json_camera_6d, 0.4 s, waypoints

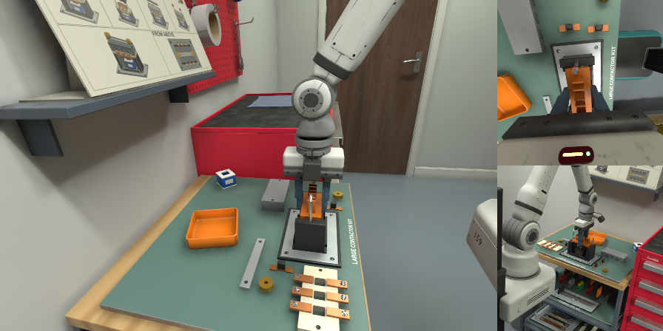R 133 81 558, 7 91 40, 96 4 -27, 39. Base. Camera 1199, -7 -91 -40
{"arm": {"position": [0.133, 0.081, 0.558], "rotation": [0.266, -0.409, 0.873, 0.961, 0.043, -0.272], "gripper": 0.039}, "base": [0.000, 0.000, 0.000]}

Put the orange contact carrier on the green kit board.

{"arm": {"position": [0.114, -0.023, 0.518], "rotation": [0.266, -0.408, 0.873, 0.961, 0.046, -0.271], "gripper": 0.031}, "base": [0.000, 0.000, 0.000]}
